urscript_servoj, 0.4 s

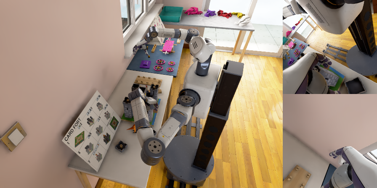R joints 117 60 -105 93 91 -63 22, 617 -316 272, 0 0 -100, 98 22 0, 96, tips 15 -13 123, 24 104 125, 6 106 125, -10 40 66, -21 39 60. L joints 87 85 -74 138 130 -77 -57, 277 226 198, 1 0 -100, 33 95 0, 74, tips 15 -3 124, 24 -91 125, 7 -91 126, -10 -41 66, -21 -39 59. Torso joints 558. Base. Camera -45 977 1060, 35 -67 -65, -90 -44 -2
servoj([2.0470, 1.0386, -1.8403, 1.6249, 1.5799, -1.0956, 0.3898]) # right
rq_move(0) # right
set_thumb([0.015, -0.013, 0.123]) # right
set_index([0.024, 0.104, 0.125]) # right
set_middle([0.006, 0.106, 0.125]) # right
set_ring([-0.010, 0.040, 0.066]) # right
set_little([-0.021, 0.039, 0.060]) # right
servoj([1.5237, 1.4806, -1.2997, 2.4034, 2.2627, -1.3493, -0.9904]) # left
rq_move(59) # left
set_thumb([0.015, -0.003, 0.124]) # left
set_index([0.024, -0.091, 0.125]) # left
set_middle([0.007, -0.091, 0.126]) # left
set_ring([-0.010, -0.041, 0.066]) # left
set_little([-0.021, -0.039, 0.059]) # left
set_torso([0.558])
set_base([0.000, 0.000, 0.0000])

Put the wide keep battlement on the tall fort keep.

set_index([0.024, 0.106, 0.124]) # right
set_middle([0.006, 0.107, 0.125]) # right
set_ring([-0.010, 0.041, 0.065]) # right
servoj([1.3338, 1.5395, -1.4260, 2.4036, 2.1141, -1.2848, -1.2714]) # left
rq_move(58) # left
set_index([0.024, -0.092, 0.125]) # left
set_middle([0.007, -0.091, 0.125]) # left
set_ring([-0.010, -0.041, 0.065]) # left
set_base([0.000, 0.000, 0.0001])
